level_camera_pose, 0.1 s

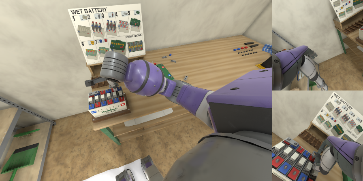R -110 368 300, 0 100 0, -34 0 94, 6, tips 18 32 106, 18 61 108, 6 44 63, -10 42 56. L -480 273 -14, 0 100 0, 46 0 -89, 96, tips 15 12 123, 21 -106 124, 4 -106 125, -13 -107 122. Base. Head -27 53. Camera 1369, 0 80 60, 100 0 0
R473592325500600500466500594006t500500500i500500500m500500500r500500500 L380568246500600500546500411096t500500500i500500500m500500500r500500500 B500500500 E500500

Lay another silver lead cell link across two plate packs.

R463593323500600500469500595000t499503499i501495497
